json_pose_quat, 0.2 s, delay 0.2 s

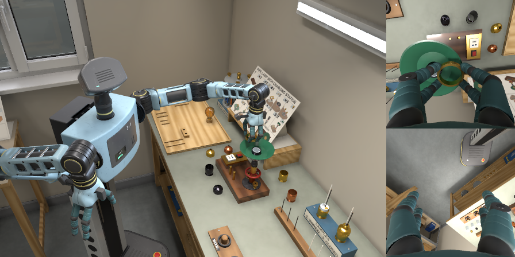R 272 -389 423, 0 0 -100, 0 100 0, 112, tips 19 -66 131, 19 66 131, -19 66 131, -19 -66 131. L 572 311 293, -2 -1 -100, -56 83 0, 33, tips 19 25 130, 19 -25 130, -19 -24 130, -19 24 130. Base. Camera 754 -841 1175, -30 75 -59, 93 37 0
{"right": {"position": [0.272, -0.389, 0.423], "rotation": [0.001, 0.000, -1.000, 0.000], "gripper": 0.112, "thumb": [0.019, -0.066, 0.131], "index": [0.019, 0.066, 0.131], "middle": [-0.019, 0.066, 0.131], "ring": [-0.019, -0.066, 0.131]}, "left": {"position": [0.572, 0.311, 0.293], "rotation": [0.011, 0.293, -0.956, 0.001], "gripper": 0.033, "thumb": [0.019, 0.025, 0.130], "index": [0.019, -0.025, 0.130], "middle": [-0.019, -0.024, 0.130], "ring": [-0.019, 0.024, 0.130]}, "base": [0.000, 0.000, 0.000]}

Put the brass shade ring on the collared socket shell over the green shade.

{"right": {"position": [0.272, -0.390, 0.423], "rotation": [0.001, 0.000, -1.000, -0.001]}, "left": {"position": [0.615, 0.284, 0.282], "rotation": [0.002, 0.344, -0.939, 0.000], "gripper": 0.018, "thumb": [0.018, 0.013, 0.127], "index": [0.019, -0.007, 0.125], "middle": [-0.019, -0.007, 0.124], "ring": [-0.019, 0.007, 0.125]}}
